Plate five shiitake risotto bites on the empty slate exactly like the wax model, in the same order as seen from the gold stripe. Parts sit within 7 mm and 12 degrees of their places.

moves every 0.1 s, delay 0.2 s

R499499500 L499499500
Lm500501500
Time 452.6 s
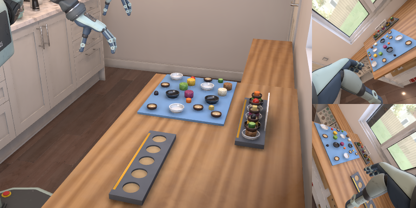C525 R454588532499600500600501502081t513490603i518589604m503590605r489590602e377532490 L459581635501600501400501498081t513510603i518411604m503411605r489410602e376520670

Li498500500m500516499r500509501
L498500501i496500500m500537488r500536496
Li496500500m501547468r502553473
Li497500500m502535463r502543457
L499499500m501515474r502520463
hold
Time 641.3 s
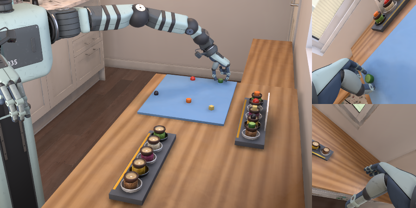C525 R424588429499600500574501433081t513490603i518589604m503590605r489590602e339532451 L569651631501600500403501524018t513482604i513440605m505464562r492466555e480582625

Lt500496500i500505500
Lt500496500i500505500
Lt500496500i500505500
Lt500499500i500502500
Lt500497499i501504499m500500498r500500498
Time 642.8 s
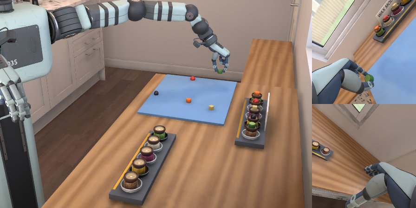C525 R424588429499600500574501433081t513490603i518589604m503590605r489590602e339532451 L567639626501600500404501527010t513477605i513446606m505463557r492465551e477577629

L475497450500506500500
L475499449500506500500
L475499449499507500500
L475499450499507501500
L475499450500507501500
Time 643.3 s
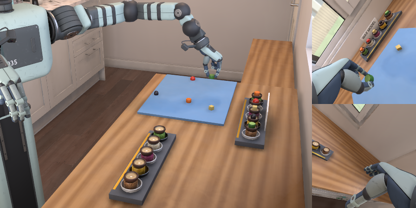C525 R424588429499600500574501433081t513490603i518589604m503590605r489590602e339532451 L554634597501600501408501540010t513477605i513446606m505463557r492465551e471580637

L475499450500506500500
L475499450499506500500
L475499450499507500500e513492484
L475499450500507500500e514493481
L475499450500507500500e515491477
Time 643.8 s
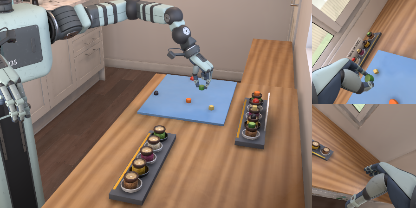C525 R424588429499600500574501433081t513490603i518589604m503590605r489590602e339532451 L541634569501600500414501550010t513477605i513446606m505463557r492465551e474576633

L476499450499506500500
L476499451499506501500
L475499451500507501500
L475499450500507500500
L475499450500506500500
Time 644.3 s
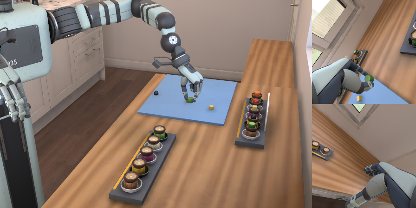C525 R424588429499600500574501433081t513490603i518589604m503590605r489590602e339532451 L529634542500600500421500561010t513477605i513446606m505463557r492465551e482571620

L476499451500506500500
L476499451499506500500
L476499450499507500500e506496456
L476499451500507499500e503497455
L476499452500506500500e500497453
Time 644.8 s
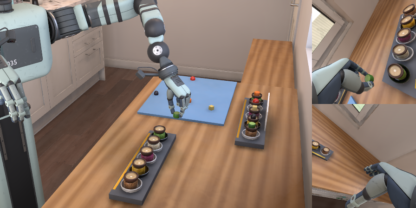C525 R424588429499600500574501433081t513490603i518589604m503590605r489590602e339532451 L516634514500600500428501570010t513477605i513446606m505463557r492465551e488565598

L476499451500506500500e497498453
L476499451499507500500e494499451
L476500451499507500500e491500453
L476500452500506500500e488503453
L476499451500506499500e484504452
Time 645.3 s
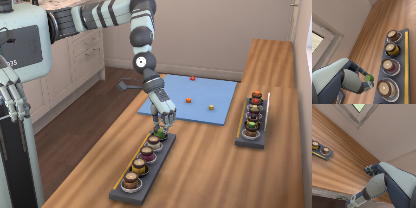C525 R424588429499600500574501433081t513490603i518589604m503590605r489590602e339532451 L504634486500600500438500578010t513477605i513446606m505463557r492465551e488563573

L476499452499507499500e481504453
L479499455499507500500e480506459
L481501460500506500500e479510462
L483502467499506500500e481510468
L486502473499506500500
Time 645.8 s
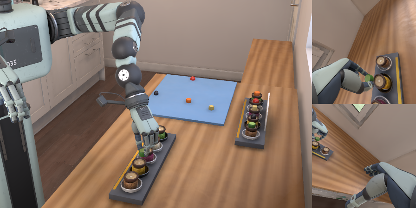C525 R424588429499600500574501433081t513490603i518589604m503590605r489590602e339532451 L493634462501600500447500585010t513477605i513446606m505463557r492465551e479565549

L490502480499505500500
L493503487499504500500
L496503492
L498502497
L498501500
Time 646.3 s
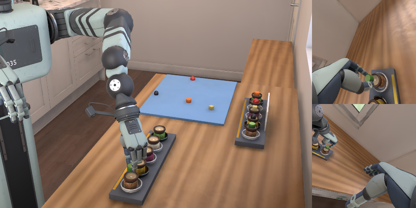C525 R424588429499600501574501433081t513490603i518589604m503590605r489590602e339532451 L486636447500600499456501590010t513477605i513446606m505463557r492465551e470568537

L499500501
hold
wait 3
L501499503
L502499504
hold
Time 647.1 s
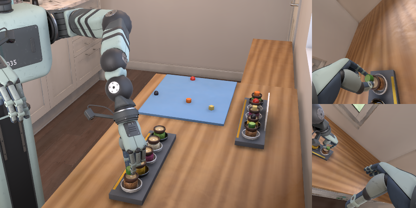C525 R424588429499600501574501433081t513490603i518589604m503590605r489590602e339532451 L485637446500600499456501590010t513477605i513446606m505463557r492465551e469569535

hold
hold
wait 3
L499504503
L498507504
L499507504
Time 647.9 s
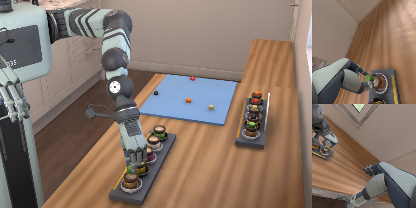C525 R424588429499600501574501433081t513490603i518589604m503590605r489590602e339532451 L486637447500600499456501590010t513477605i513446606m505463557r492465551e470569536

L500504502t500496499i501504498
L500503502t500499500i500501500
Lt500501500i500499500
L499500502
Lt500501500i500499500
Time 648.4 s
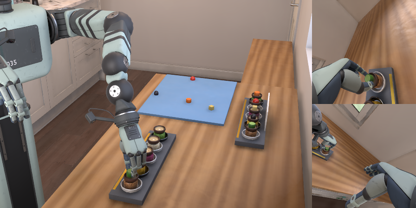C525 R424588429499600501574501433081t513490603i518589604m503590605r489590602e339532451 L485640447500600499456501590010t513477605i513446606m505463557r492465551e470570536

Lt500501500
Lt500503500i499497500
Lt500506500i500493500m500500502r500500501
Lt500504500i500494500r500501503
Lt500501500i500497500r500501504
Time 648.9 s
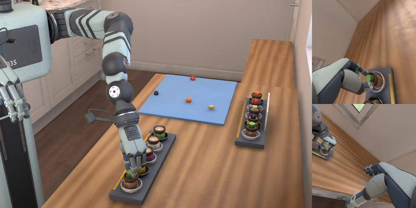C525 R424588429499600501574501433081t513490603i518589604m503590605r489590602e339532451 L485640447500600499456501590014t513480605i512444606m505463557r492465551e470571536

L500498502m500500502
L500494502i500501499
L500488503m500500502r500500501
L501483510m500500502
L502481519t500501500i500499500
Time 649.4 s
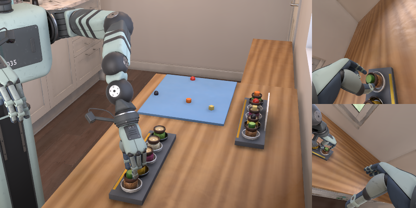C525 R424588429499600501574501433081t513490603i518589604m503590605r489590602e339532451 L485639447500600499456501590019t513483605i512439606m505464560r492466555e470570536

L504485534500499500500t500502500i500498500
L505491548
L505496555500499500500e526494546
L505499556e522497547
L505499555e518498548
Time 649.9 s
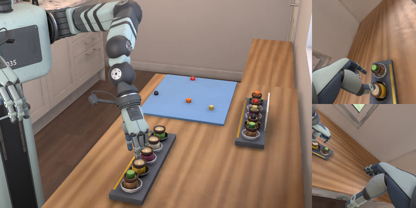C525 R424588429499600501574501433081t513490603i518589604m503590605r489590602e339532451 L487632461501600499455501589021t513484605i513438605m505464562r492466555e479563549

L505499555501499500500e514500549
L505499556
L505500556
L506499555
L506499555500499501500
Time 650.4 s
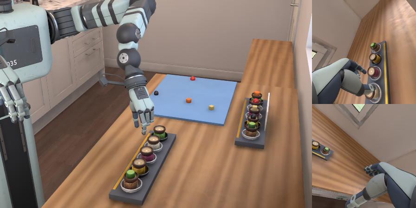C525 R424588429499600501574501433081t513490603i518589604m503590605r489590602e339532451 L490632491501600499454501589021t513484605i513437605m505464562r492466555e488562577

L505499555
L505499555501499500500
L505500555
L505500555500499500500
L505499555
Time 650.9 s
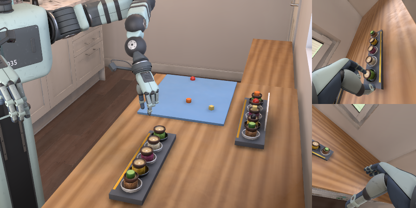C525 R424588429499600501574501433081t513490603i518589604m503590605r489590602e339532451 L493632521501600499452501588021t513484605i513437605m505464562r492466555e486565609

L505499555
L505499555501499500500
L505499555e462532539
L505499554e460529533
L506500554501499500500
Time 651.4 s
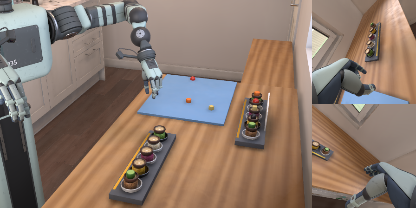C525 R424588429499600500574501433081t513490603i518589604m503590605r489590602e339532451 L496632551501600499451501587021t513484605i513437605m505464562r492466555e469581638

L505502554e462520521
L505505553500499500500e462508519
L505509549e466500516
L504513543
L502517533501499500500
